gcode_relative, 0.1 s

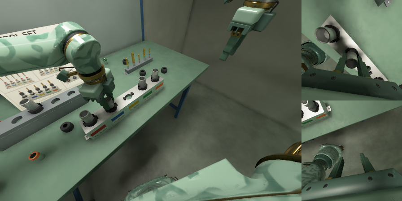R 433 -388 251, 0 0 -100, 36 -93 0, 49. L 474 54 109, 0 0 -100, 88 -47 0, 31. Base. Camera 195 -25 421, 59 -20 -78, -32 -95 0

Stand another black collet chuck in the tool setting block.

T2 G91 G1 X-0.2 Y0.1 Z-1.9 A0.0 B0.0 C0.0 S49.2
